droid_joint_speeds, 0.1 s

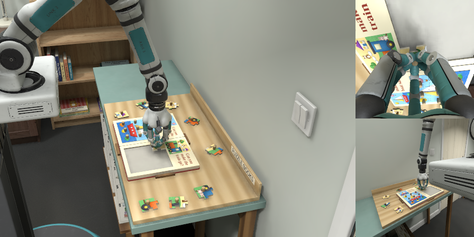R joints 5 42 119 1 18 -122, 492 -33 60, 0 0 -100, -45 89 0, 6, tips 0 -10 146, 10 -3 147, 7 9 146, -7 9 147, -10 -3 146. Torso joints 780. Base. Camera 228 -1215 911, 24 82 -53, 96 -27 1

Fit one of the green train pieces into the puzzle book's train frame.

[0.00, 0.06, -0.01, 0.00, -0.05, 0.00, 0.96, 0.000, 0.000, 0.000, 0.000, 0.000, 0.000, 0.000, 0.000, 0.000, 0.000, 0.000, 0.000, 0.000, 0.000, 0.000, 0.000, 0.000, 0.000, 0.00]
